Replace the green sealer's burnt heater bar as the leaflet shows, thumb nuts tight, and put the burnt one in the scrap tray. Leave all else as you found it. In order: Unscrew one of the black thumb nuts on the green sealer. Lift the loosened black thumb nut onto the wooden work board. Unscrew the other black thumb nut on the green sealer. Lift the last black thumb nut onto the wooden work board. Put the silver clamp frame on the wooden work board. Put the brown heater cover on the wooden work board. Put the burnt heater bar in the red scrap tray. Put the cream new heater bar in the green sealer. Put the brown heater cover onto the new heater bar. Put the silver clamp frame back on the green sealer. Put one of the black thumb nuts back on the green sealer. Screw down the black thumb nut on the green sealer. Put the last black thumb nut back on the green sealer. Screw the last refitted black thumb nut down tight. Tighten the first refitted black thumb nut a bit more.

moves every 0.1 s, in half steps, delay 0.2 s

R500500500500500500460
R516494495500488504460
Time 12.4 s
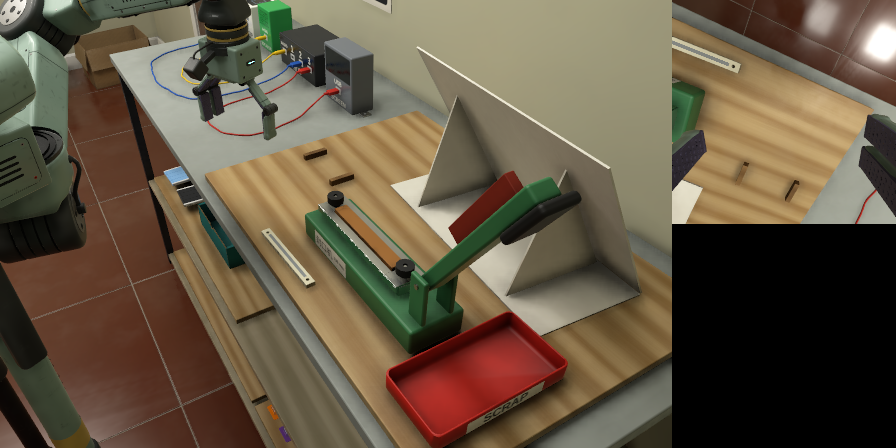C538 R456613467500600500420500560120e373578490

R542484489498468508460e554464490
R567474482496446514460e592464495
R587470477495426518460e620478498
R593468475491416518460e626494498
R595466473489412516460e612498490
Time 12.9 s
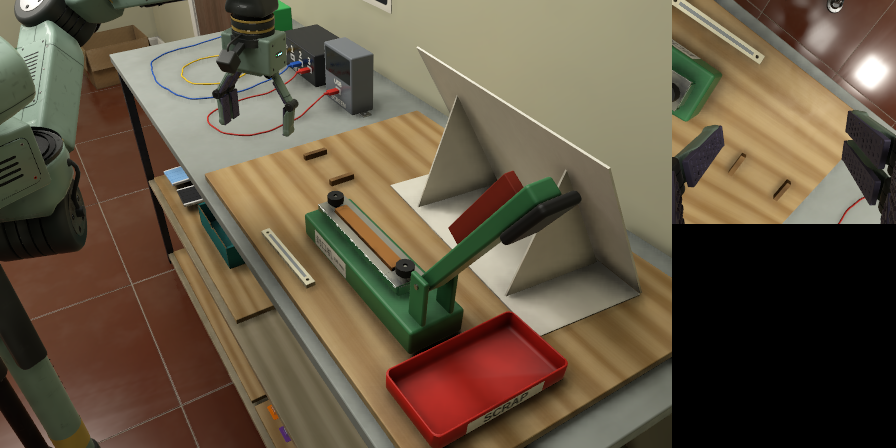C538 R469609463491599495404492527089e390571489

R595460473486412512460e602502487
R595454473484416511466e585500481
R589448477482424507500e573504482
R587442479480426505500e561498478
R585442483478432503500e557504480
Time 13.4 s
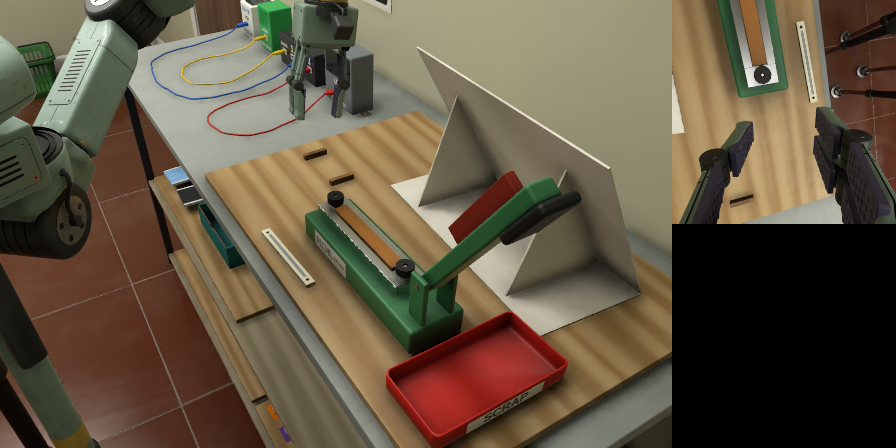C538 R494597456490596474413478455043e417571485

R588440487478436501500e559506478
R590438491478440499500
R590436495478444499500
R590436501478448497500
R592440505478450497500
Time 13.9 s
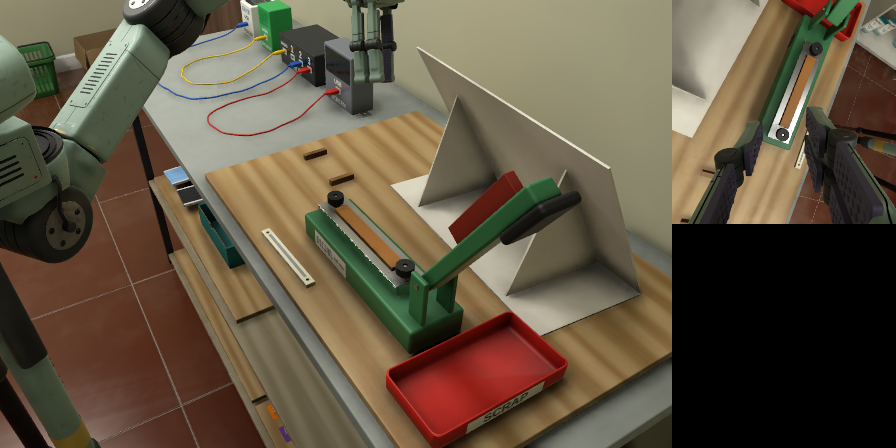C538 R516581453508588454450464421037e433571477

R596452507478450495500
R602464507480448493500
R594480507484450491500
R580492507488454490500
R554500508492468492500
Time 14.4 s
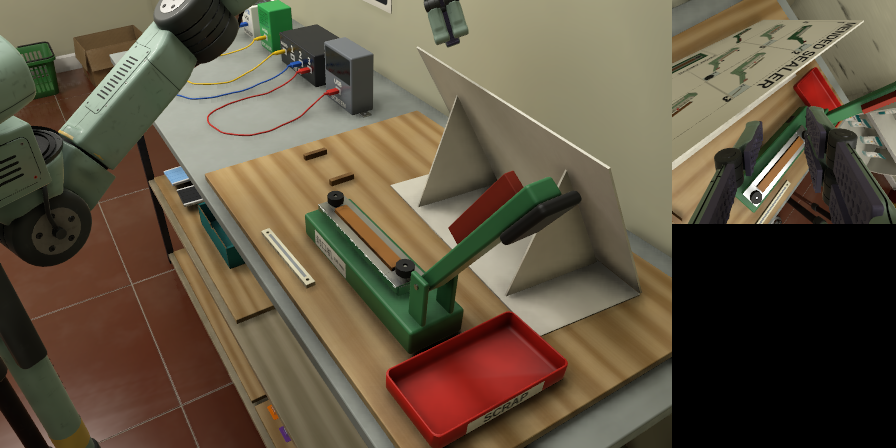C538 R541570454533578447486449415037e447569465

R526502505
R508500504500496496500
hold
hold
R494502498502504500500
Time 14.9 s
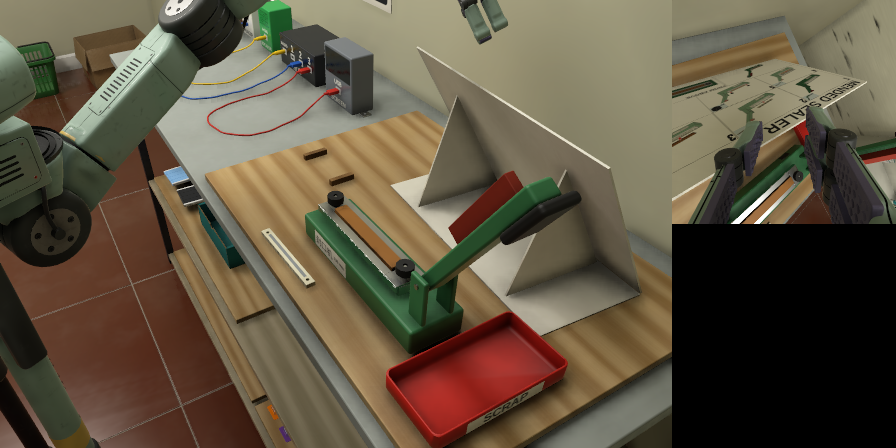C538 R548570455543575450496446416037e447570466

R472506487506526502500
R447510474512550502500
R431516464520556497500
R421528463524554491500
R417546469530566491500
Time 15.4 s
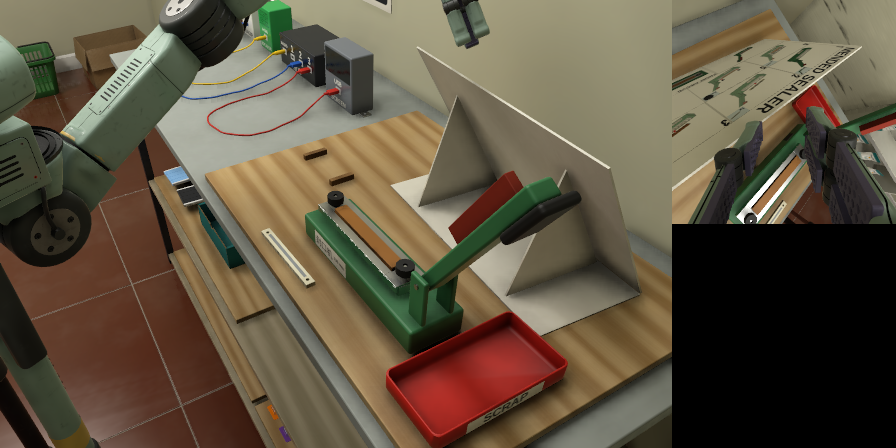C538 R539572450529579447473453416037e446570467

R421564473534584495500
R431574476536596495500
R437574482536600493500
R442570488534600491500
R446570488532604489500
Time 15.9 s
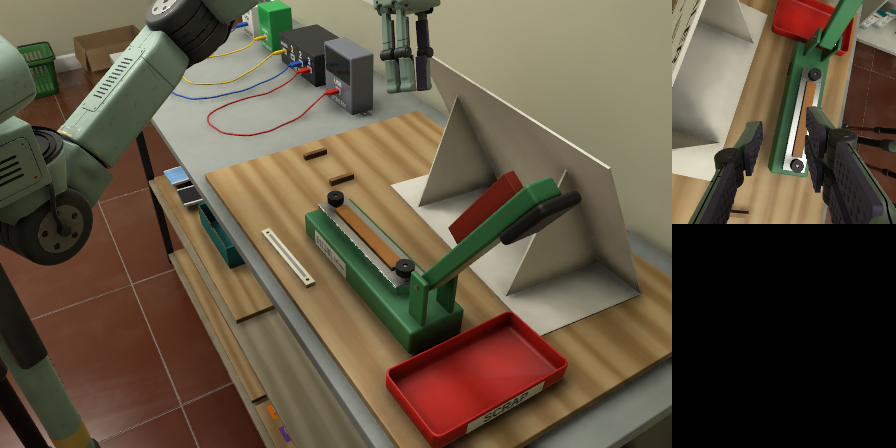C538 R520588444502592461417480448037e440574475

R450568492528604487500
R452562496524604485500
R458556499518600485500
R462550501514602488500e473514525
R466544505512604492500e469506521
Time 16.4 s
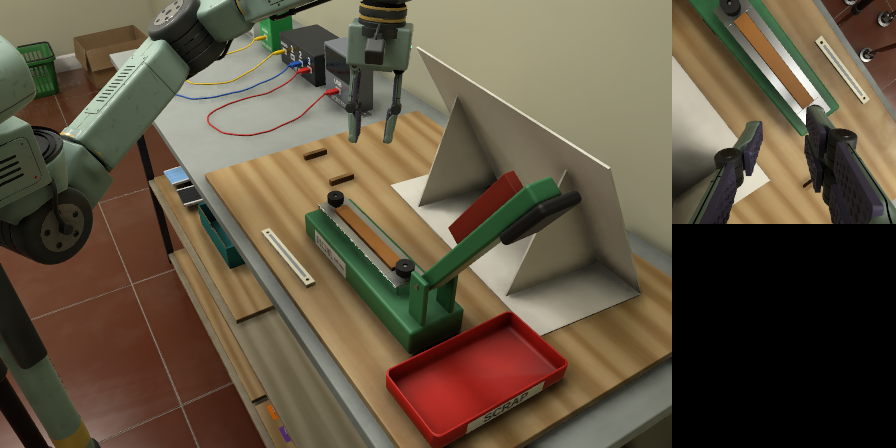C538 R507605442492599490406496534037e437581481

R466538507508606494500e465500519
R468538511504606494500e465510523
R468536513500602496500e459512525
R468536513496594494500e461530531
R472532511494576494500e463532529
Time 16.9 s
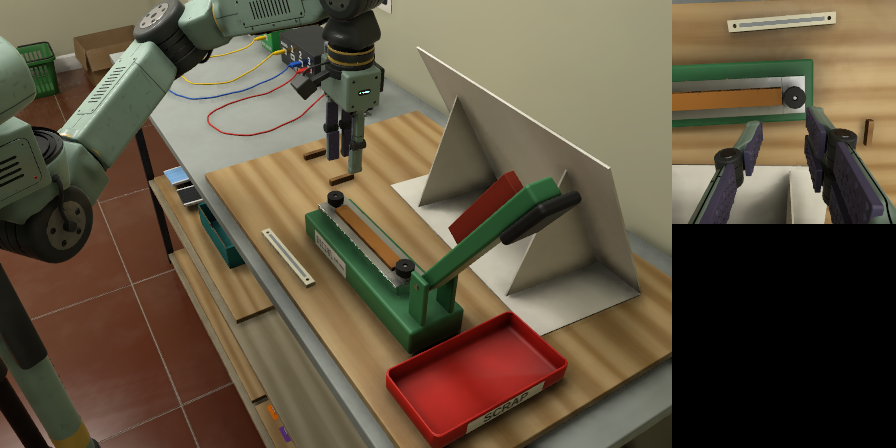C538 R498616444497600502473497596037e427583487

R482520507496546496500e473518519
hold
hold
R500500500
R500504500
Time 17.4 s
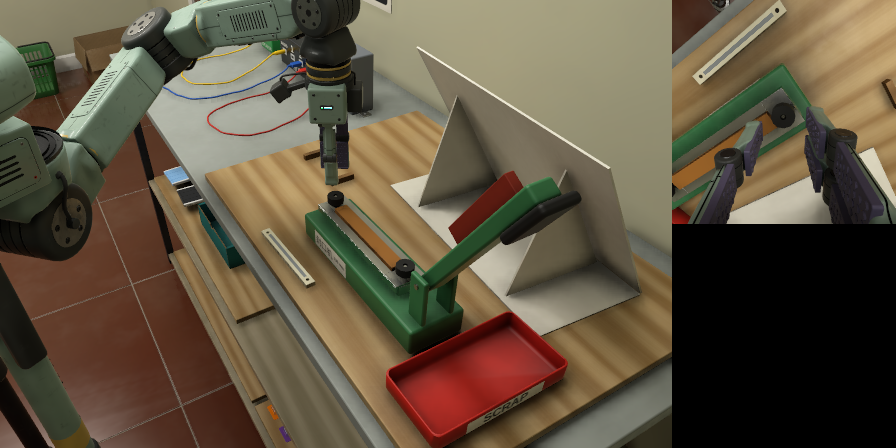C538 R494620445501600500509500600037e422587491

R500516500
R502530500
R502538500
R502538498
R502536498
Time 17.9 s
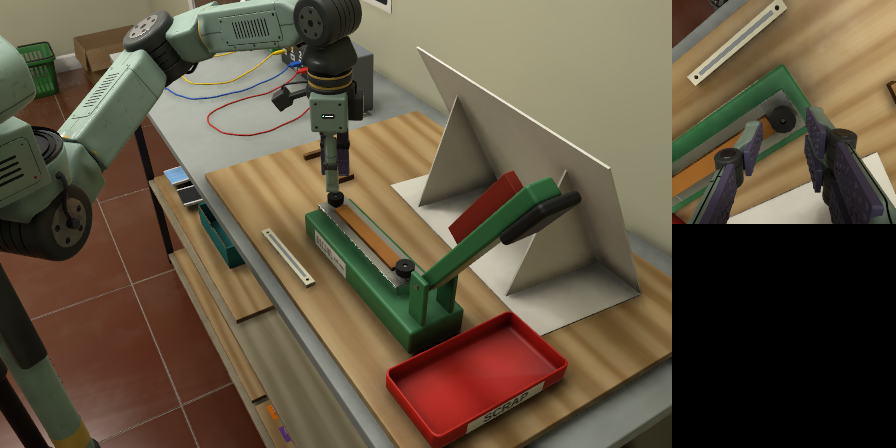C538 R495625445500600500509500600037e422590492

R500530500500500500481
R500520500
hold
R500502500
hold
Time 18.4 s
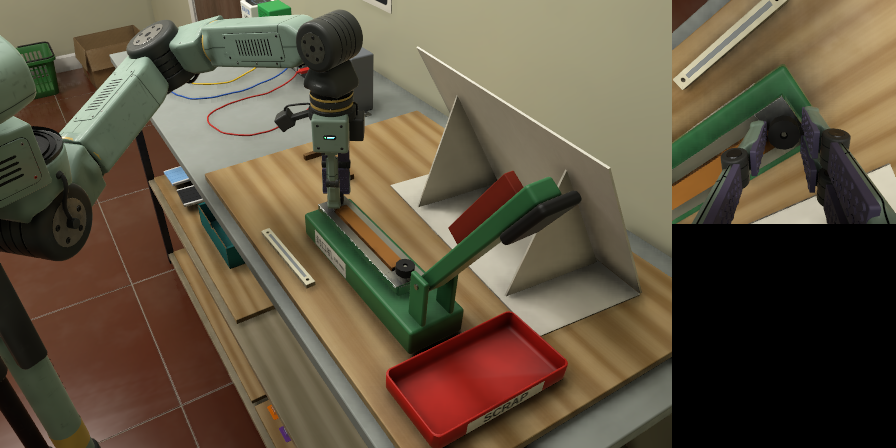C538 R495632445500600500509500600026e422593493

hold
R500500500500454500500
R500500500500408500504
R500500502500386500500
R500500502500386500500
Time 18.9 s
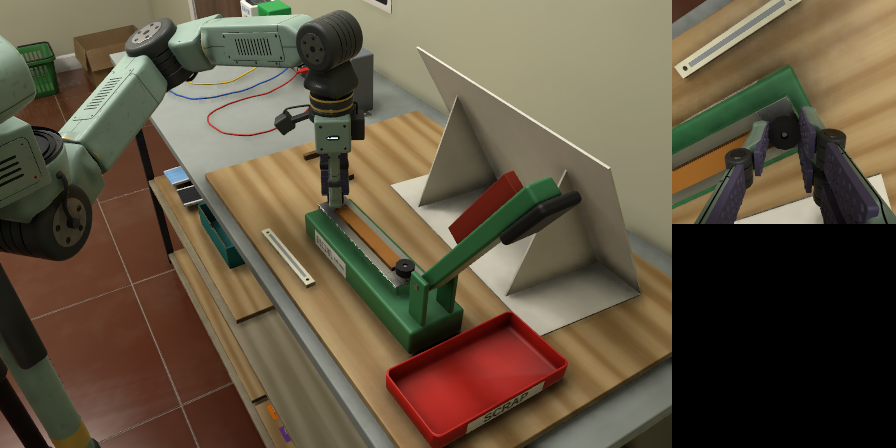C538 R495632445500600500477500597025e421590493

R500500502500386500500
R500500502500384500500e490470490
R500500502500384500500e494484494
R500500502500386500500e500504502
R500500500500386500500e498498500
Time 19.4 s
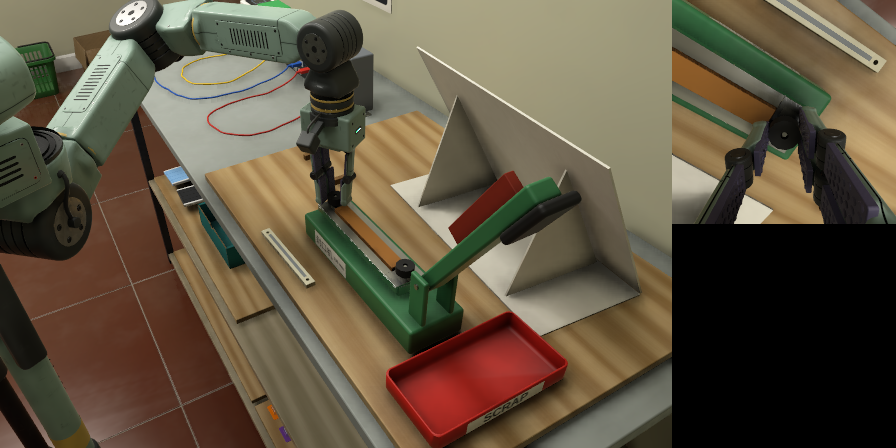C538 R495632445500600500404500529025e418582490

R498500500500384500500e500504502
R498500500500384500500e496496500
R498500500500384500500e500504502
R498500500500384500500
R498500500500388500500e498502502
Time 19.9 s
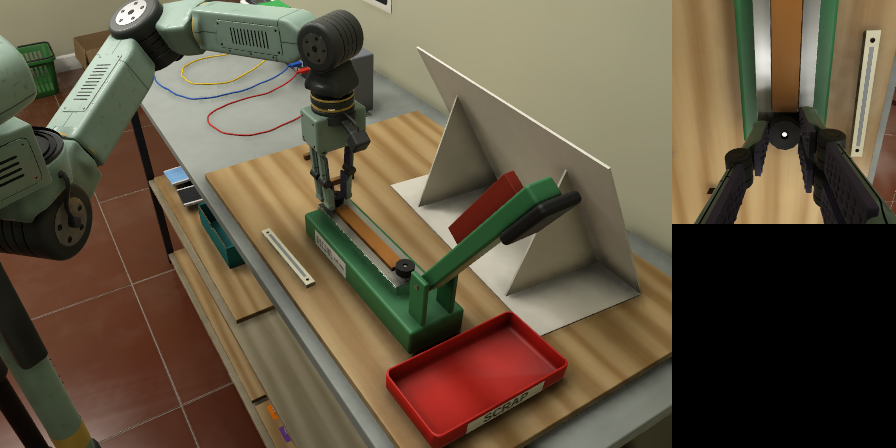C538 R495632445500600500427500432025e418582491

R498500500500386500500e500504502
R498500500500384500500e502510504
R498500500500388500500e500500500
R500500500500384500500e500504502
R500500500500384500500e498496498
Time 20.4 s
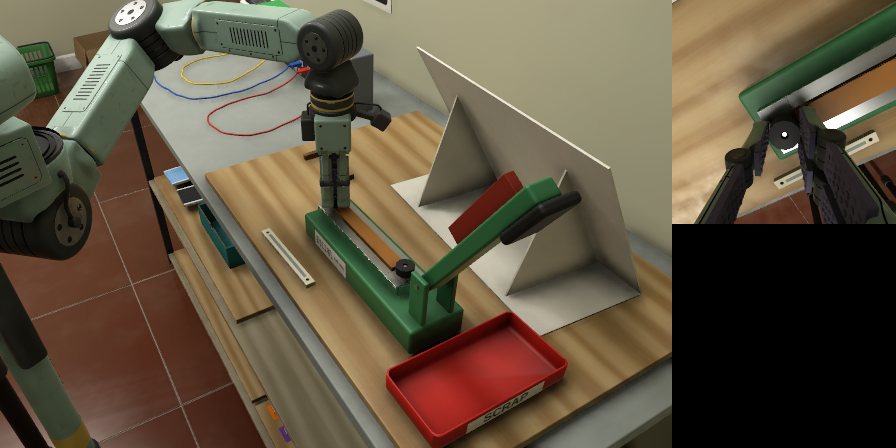C538 R495632445500600500521500402025e418582491

R500500500500384500500e500500500
R500500500500386500500e500508504
R500500500500384500500e502504502
R500500500500384500500e502502500
R500500500500386500500e500496498
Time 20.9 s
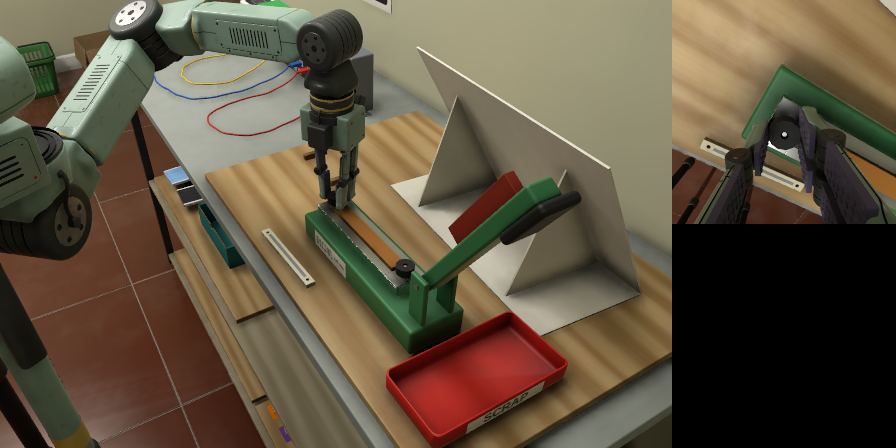C538 R495631445500600500595500470025e418582491

R500500500500388500500
R500500500500396500510
R500500500500454500509e496484494
R500500500500522500500
R502502500500574500500
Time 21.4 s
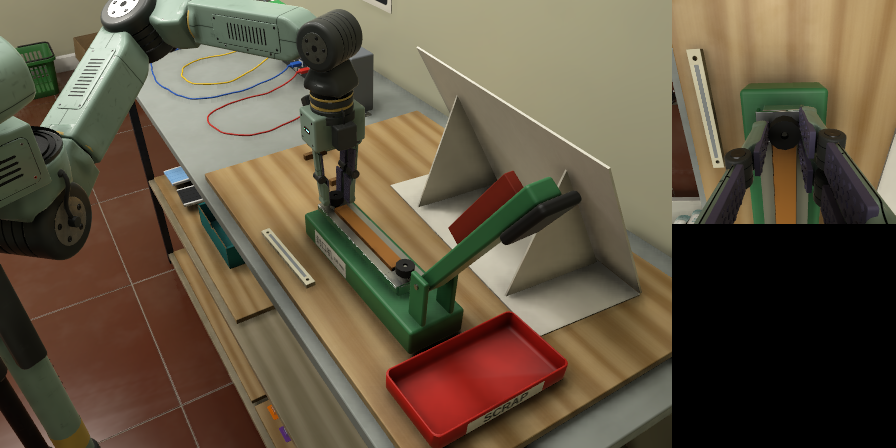C538 R495631445500600500586500551029e416578489

R500500500500602500500
R500500500500612500500e516546513
R500500500500612500500
R500500500500614500500
R500500500502614500500e508514502
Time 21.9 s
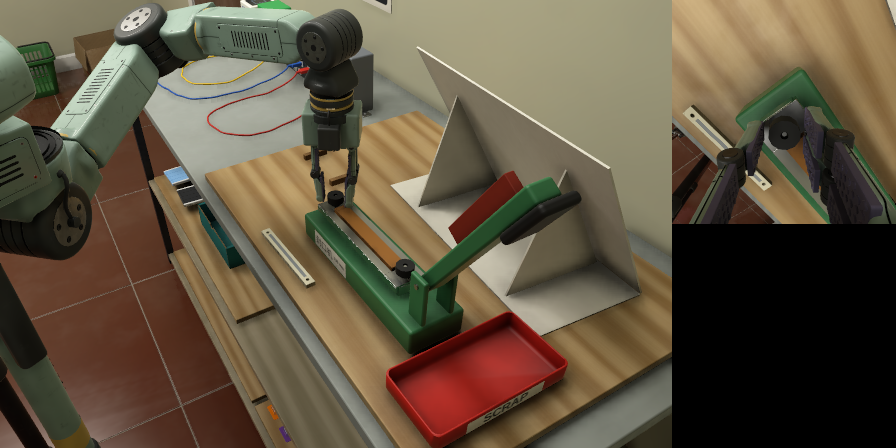C538 R495632445500600500594500467034e420588492

R500502500502616500500
R500500498500616500500e500500500
R500500500500616500500e498498500
R500498500500616500500e498492498
R500500500500616500500e498498500
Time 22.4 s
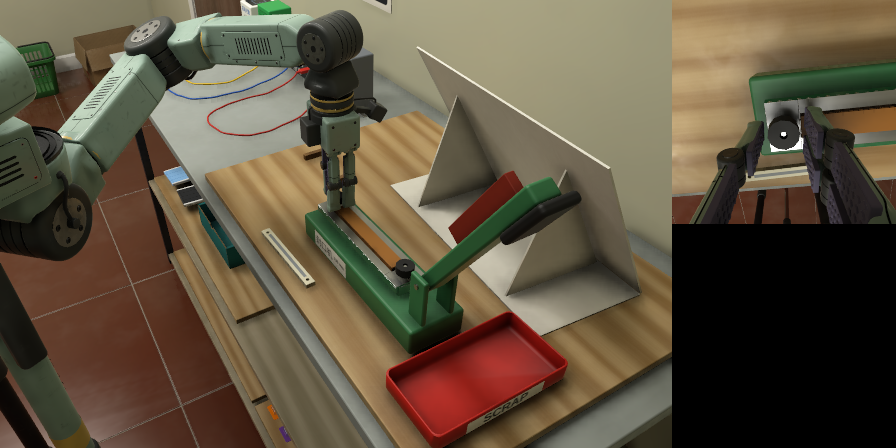C538 R495632445500600500520500402034e421591493

R500500500500614500500e502508502
R500500500500614500500e500500500
R500500500500614500500e500500500
R500500500500616500500e496492498
R500500500500614500500
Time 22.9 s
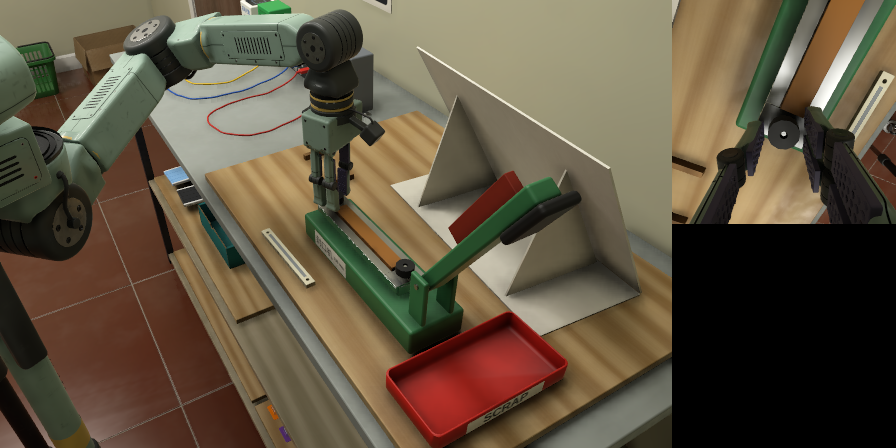C538 R495631445500600500425500433034e421591493

R500500500500616500500e500498500
R500502500500614500500e502502500
R500500500500614500500e498490498
R500500500500614500500e502502500
R500498500500614500500e500498500
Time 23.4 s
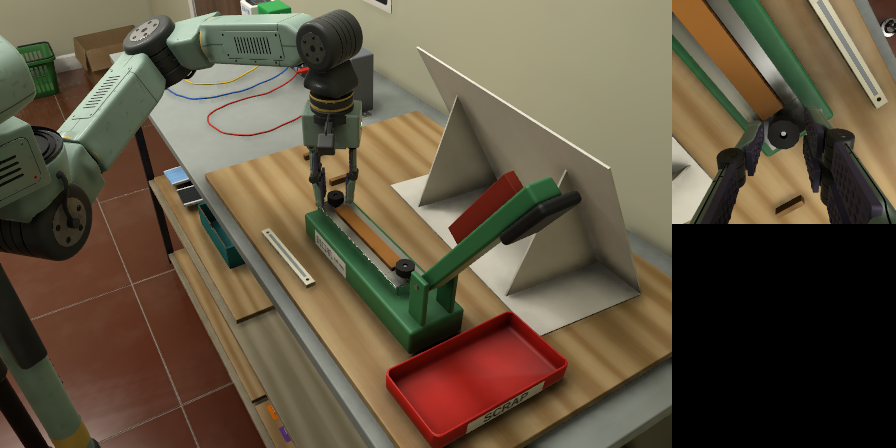C538 R495632445500600500405500531034e421591493

R500502500500614500500e500502500
R500500500500614500500e498494498
R500500500500612500487e502498498
R500500500500592500500
R500500500500566500500
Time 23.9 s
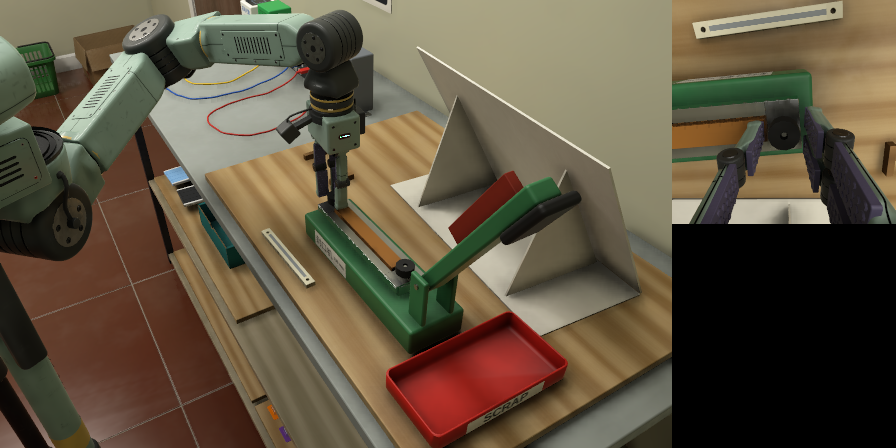C538 R495631445500600500478500597034e421590493

R500500500500536500500
hold
hold
hold
hold
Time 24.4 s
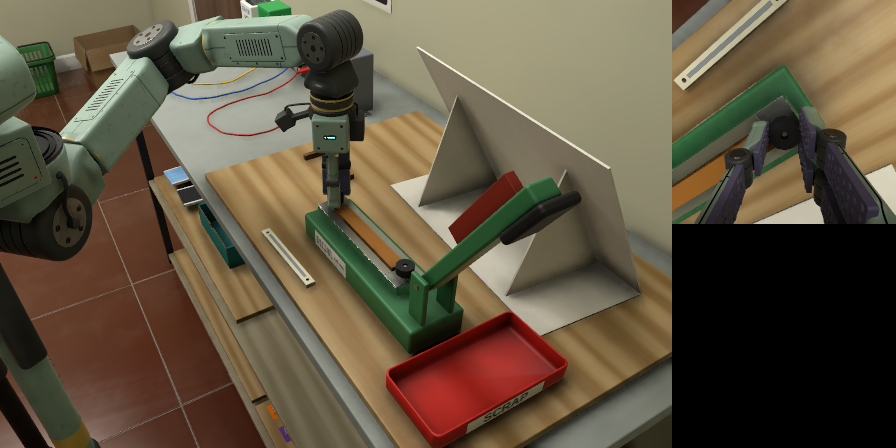C538 R495632445500600500509500600025e422593493

hold
R500500500500454500500
R500500500500408500500
R500500500500388500500
R500500502500384500500e482450487
R500500502500386500500
R500500500500386500500e494480494
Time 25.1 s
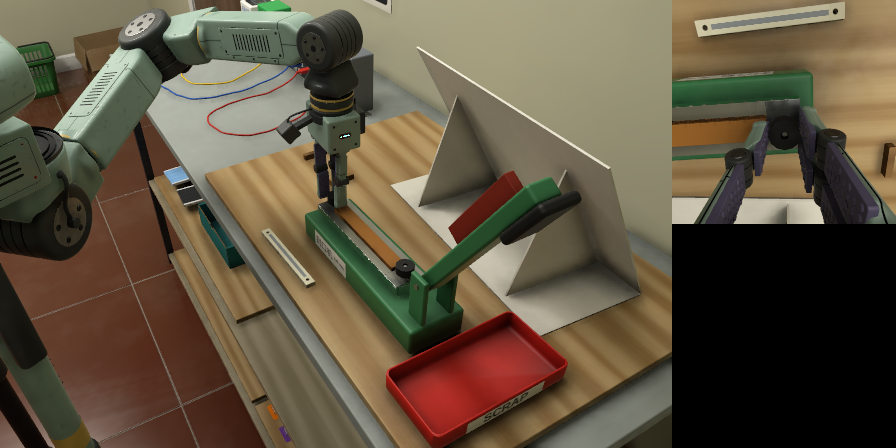C538 R495632445500600500440500580025e419585492

R500500500500386500500e498490496
R500500500500386502500e502500500
R498500500500382500500e500500500
R498500500500386500500e502506502
R498500500500388500500e500500500
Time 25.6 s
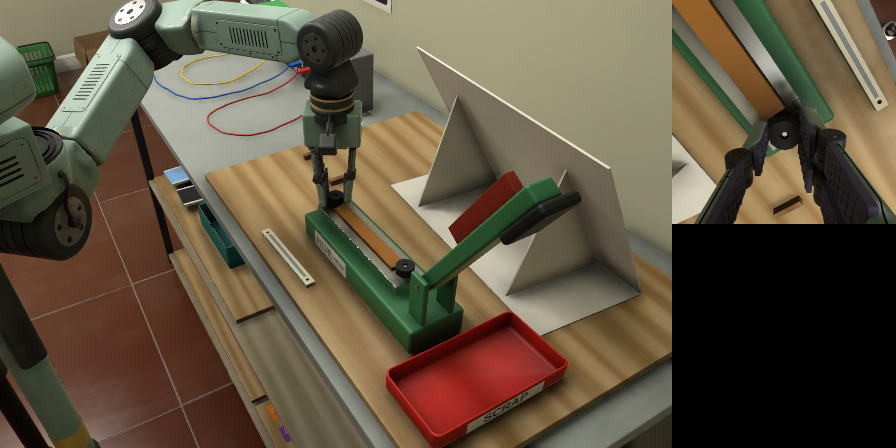C538 R495632445500600500401500487025e418582491

R500500500500388500500e500500500
R500500500500386500500e498494498
R500500500500384500500e500502500
R500500500500386500500e502508504
R500500500500384500500e500504502
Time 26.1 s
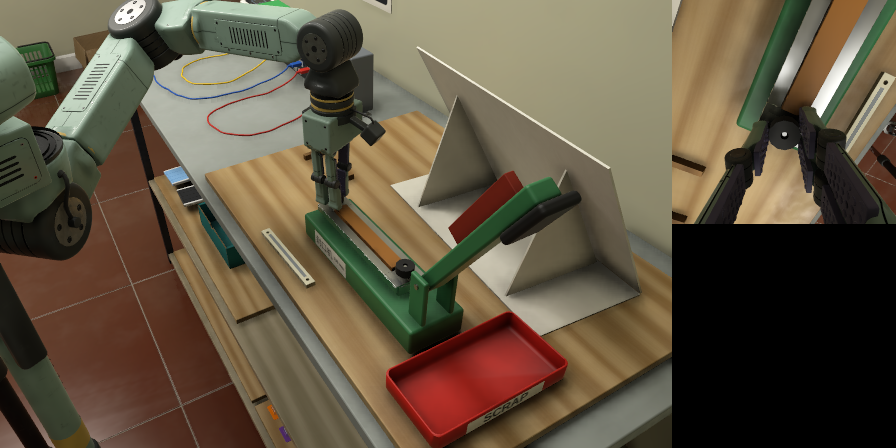C538 R495631445500600500459500409025e418582490

R500500500500384500500e498502502
R500500500500384500500e498498500
R500500500500384500500e498498500
R500500500500384500500e498496498
R500500500500386500500e498500500
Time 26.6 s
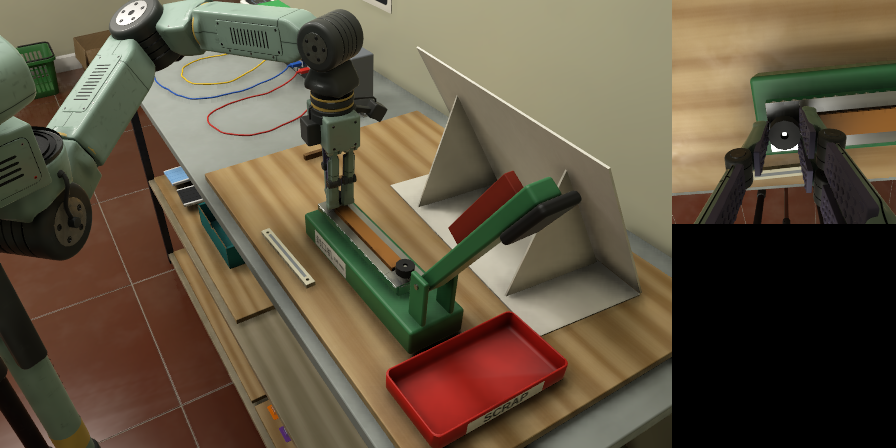C538 R495631445500600500559500419025e418582491

R500500500500386500500e498498500
R500500500500386498500e502508504
R500500500500384500500e498498500
R500500500500386500500
R500500500500396500510e496490496
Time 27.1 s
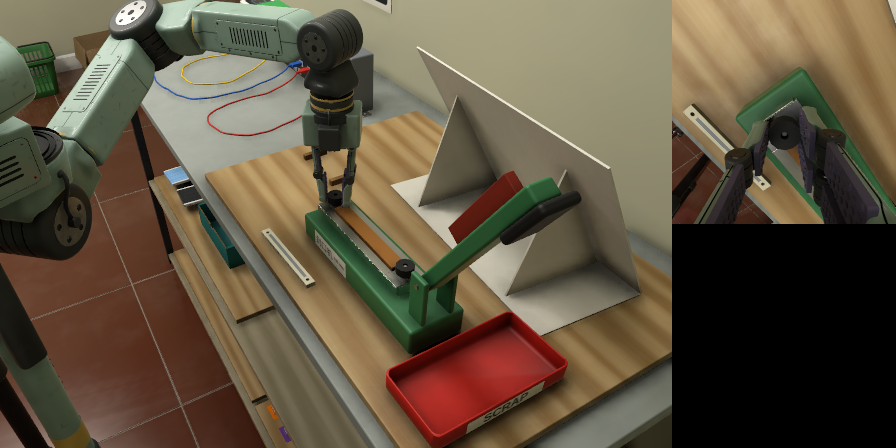C538 R495631445500600500600500510025e418582491

R500500500500454500509e506518506
R502500500500520500500
R500500500500574500500
R500498500500602500500
R500500500502612500500e518544511
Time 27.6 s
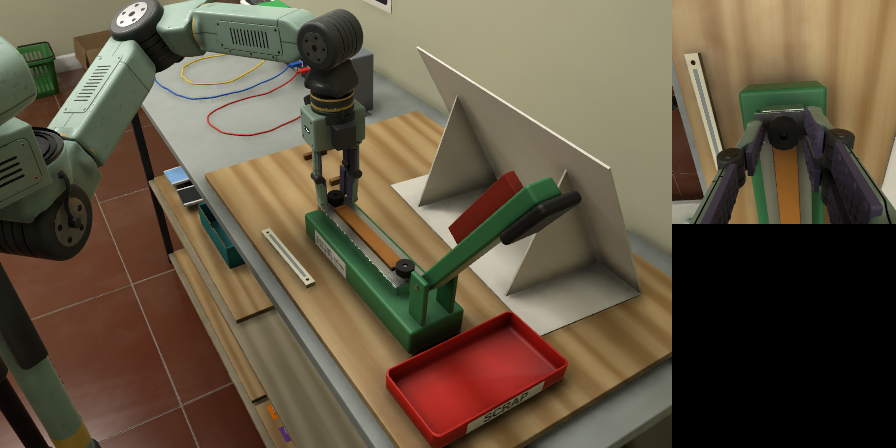C538 R495631445500600500596500528034e418585491

R502500500502614500500e512526506
R500502500500612500500e504510502
R500500500500614500500e500506502
R500500500500616500500e500500500
R500500500500616500500e500500500
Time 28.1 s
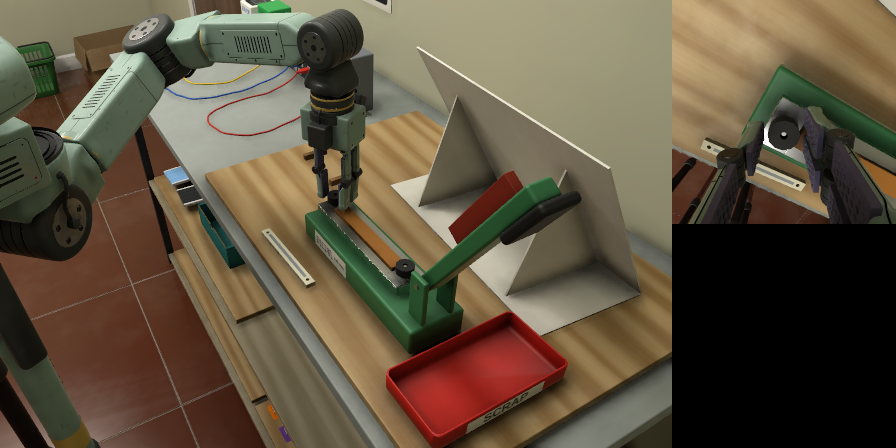C538 R495631445500600500574500433034e421591493

R500500500500614500500e498494498
R500500500500616500500
R500500500500616500500e498498500
R500500500500616500500e500500500
R500500500500616500500e496490498
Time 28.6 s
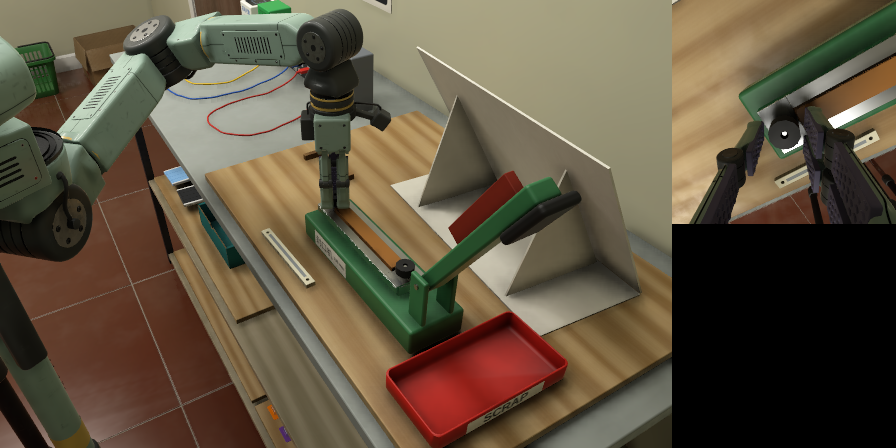C538 R495631445500600500479500402034e421591493

R500500498500614500500
R500500500500614500500e500500500
R500500500500616500500e500500500
R500500500500614500500e496492500
R500500500500614500500e500498500
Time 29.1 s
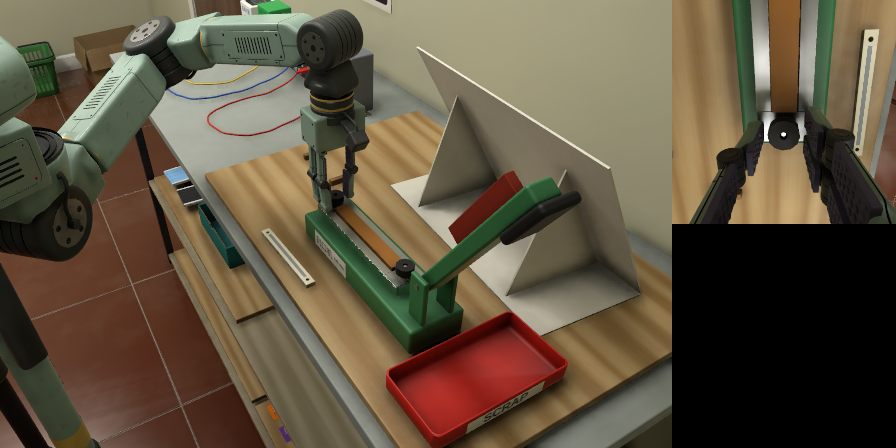C538 R495631445500600500405500469034e421591493

R500500500500614500500e502506502
R500500500500614500500e500502500
R500500500500616500500e500500500
R500500500500616500500e498494498
R500500500500616500500
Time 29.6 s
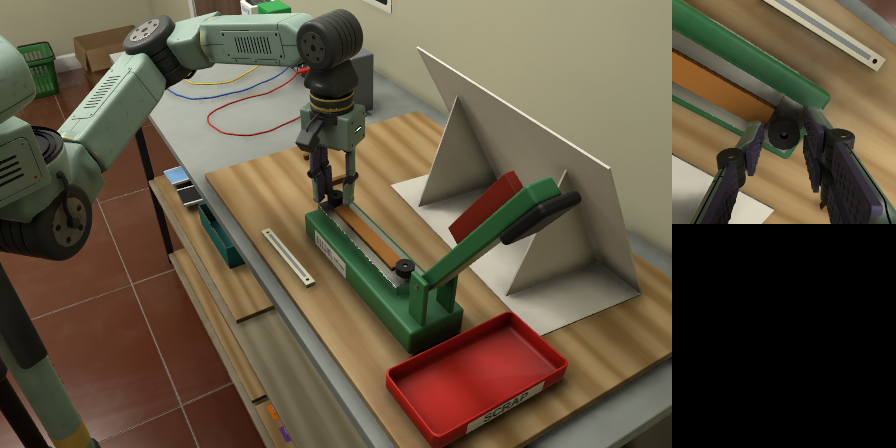C538 R495631445500600500425500567034e421591493

R500500500500610500487e498498500
R500500500500592500500e498492498
R500500500500566500500
R500500500500536500500
hold
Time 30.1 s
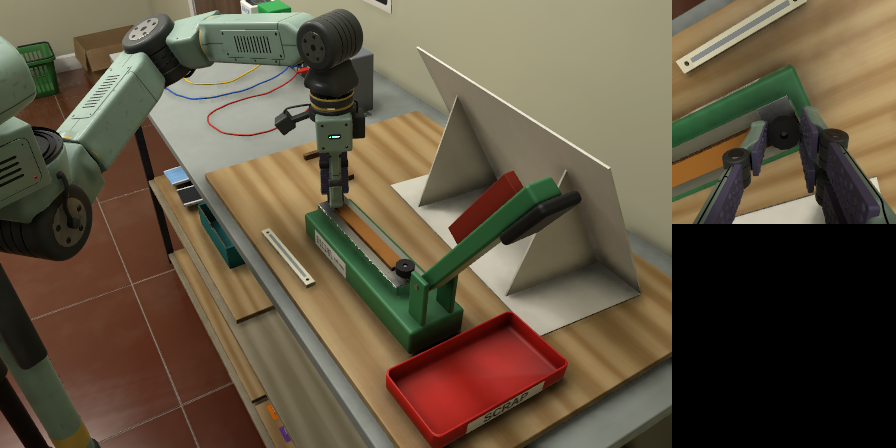C538 R495631445500600500504500600026e421591493

hold
R500500500500454500500
R500500500500408500500
R500500500500386500500
R500500500500384500500
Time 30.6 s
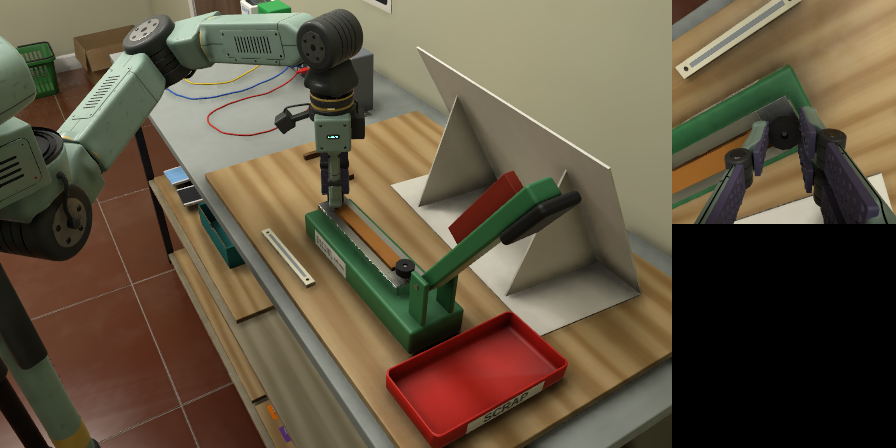C538 R495631445500600500478500598025e420589492

R500500500500384500500e490472492
R500500500500384500500e494482494
R500500500500384500500e498494498
R500500500500384500500e498494498
R500500500500384500500e500500500
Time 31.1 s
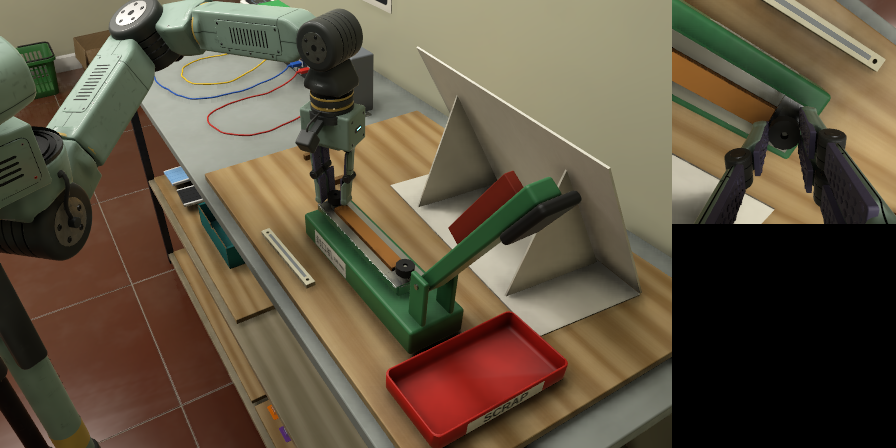C538 R495631445500600500405500530025e418582491

R500500500500384500500e500498500
R500500500500384500500e502510504
R498500500500386500500e498500500
R500500500500384500500e500504502
R500500500500384500500e498494498
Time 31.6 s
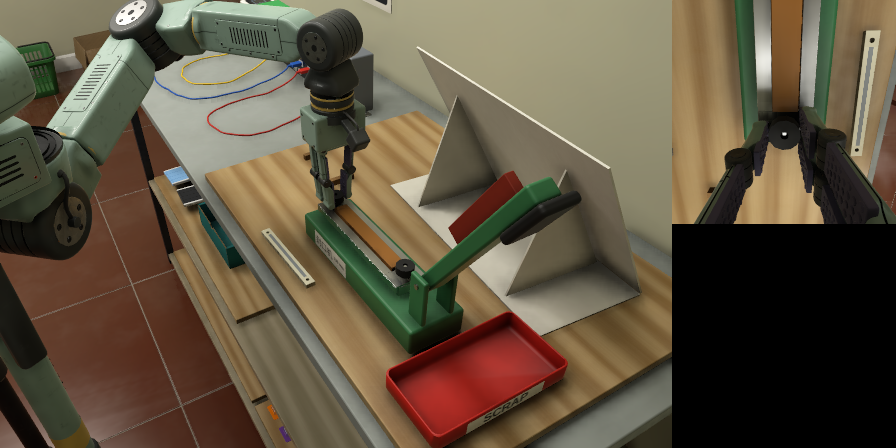C538 R495631445500600500426500433025e418582491

R500500500500386500500e500500500
R500500500500384500500e496494498
R500500500500386500500e500502502
R500500500500384500500e500502502
R500500500500386500500e500504502
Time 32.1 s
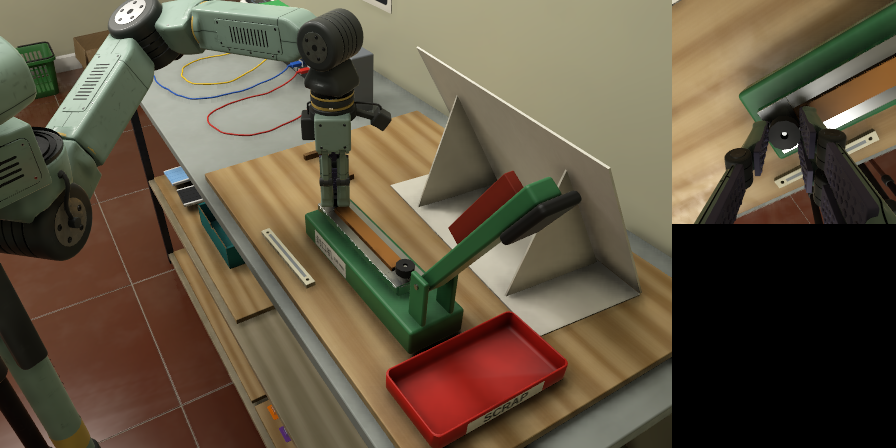C538 R495631445500600500522500402025e418582490

R500500500500382500500e498498500
R500500500500384500500e500502500
R500500500500386500500e498496498
R500500500500386500500e500500500
R500500500500386500500e498496500
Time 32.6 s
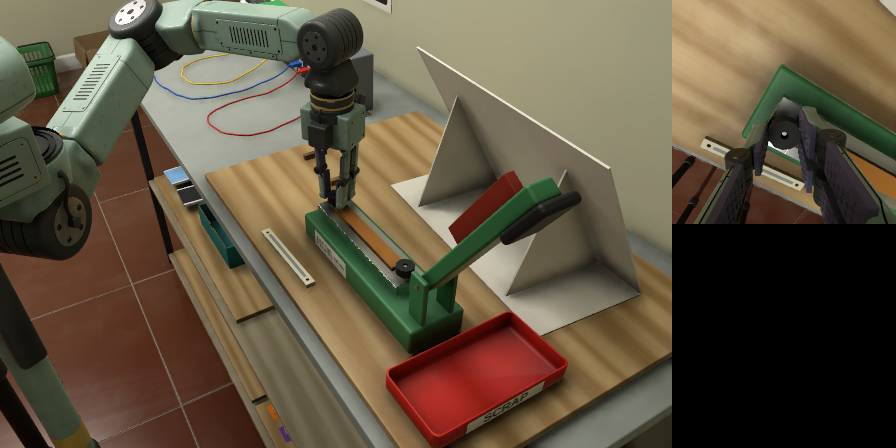C538 R495631445500600500595500469025e418582490

R500500500500386500500e500500500
R500500500500398500510
R500500500500454500509e500496498
R500500500500520500500
R502502500500574500500
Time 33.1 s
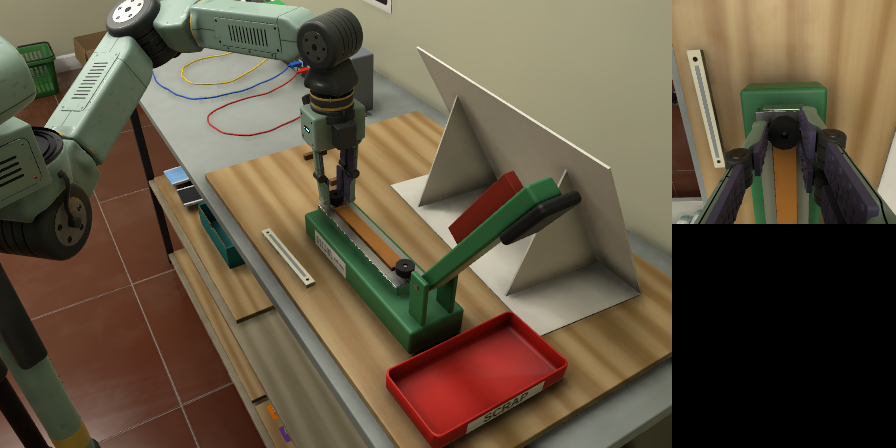C538 R495631445500600500586500551030e417580490

R500500500500602500500
R500500498500614500500e518546511
R500500500500616500500
R500500500500614500500e506516504
R500500500500614500500
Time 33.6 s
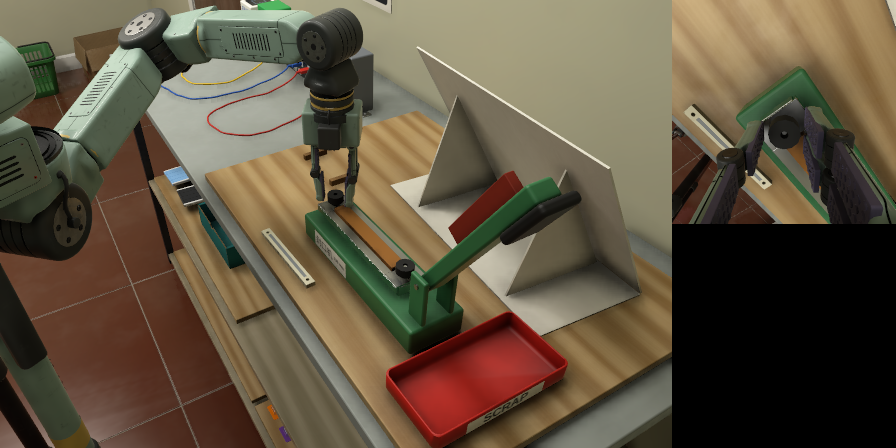C538 R495631445500600500595500468034e421590493

R500500500502614500500e498492498
R502502500500614500500
R500500500500616500500e498498500
R500500500500614500500e500500500
R500498500500614500500e492490500
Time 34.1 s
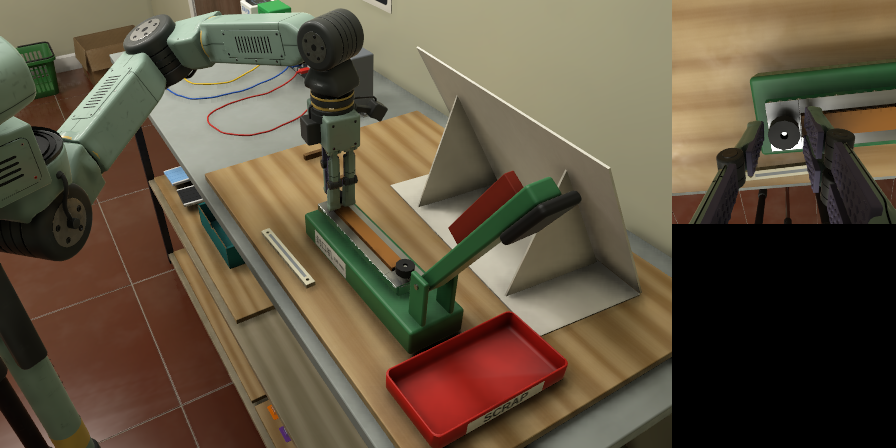C538 R495631445500600500520500402034e421591493

R500500500500616500500e498498500
R500500500500616500500e500506502
R500500500500616500500e500502500
R500500500500614500500e500500500
R500500500500614500500e496494500
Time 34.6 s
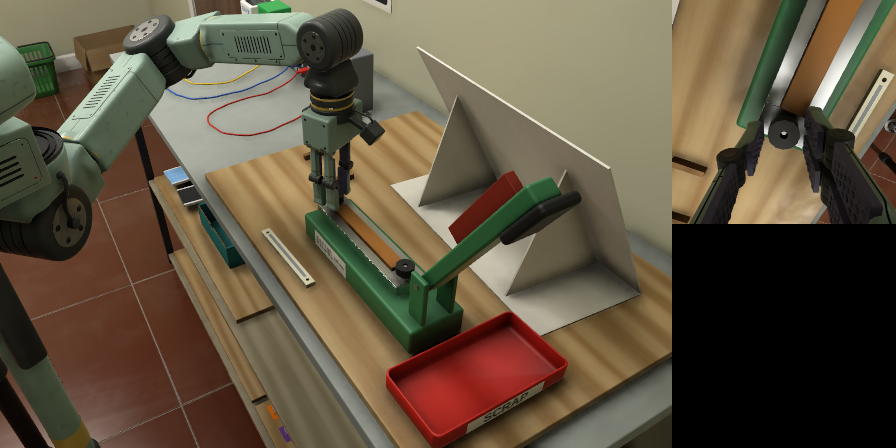C538 R495631445500600500425500433034e421591493

R500500500500614500500
R500500500500616500500e500500500
R500500500500616500500e502502500
R500500500500616500500e496490498
R500500500500614500500e502502500
